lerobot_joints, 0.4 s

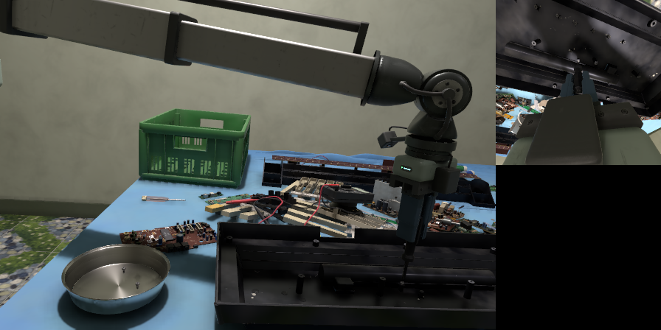R joints 18 83 290 283 0 -83 43, 1064 -333 111, 0 -1 -100, -88 -48 0, 18. Camera 746 -846 342, 9 96 -26, 99 -7 8
{"j1.pos": 18.1, "j2.pos": 83.3, "j3.pos": 290.0, "j4.pos": 283.4, "j5.pos": -0.3, "j6.pos": -83.0, "j7.pos": 43.4, "grip.pos": 19}

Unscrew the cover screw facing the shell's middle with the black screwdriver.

{"j1.pos": 18.0, "j2.pos": 83.3, "j3.pos": 291.6, "j4.pos": 285.3, "j5.pos": -0.3, "j6.pos": -83.3, "j7.pos": 95.1, "grip.pos": 10}
